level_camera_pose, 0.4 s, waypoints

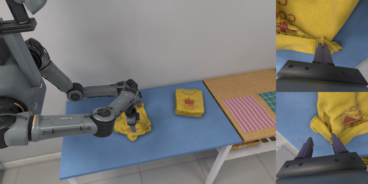R -62 994 750, 11 99 1, 7 -2 100, 56. L -37 1065 996, 20 98 4, -19 -1 98, 4. Base. Camera 1895, -3 68 73, 100 4 0
R485748437511599501507498600056 L491766499520598504481499598004 B500500500

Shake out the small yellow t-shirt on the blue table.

R481750437508600500533498594053 L491766499520598505481499598001
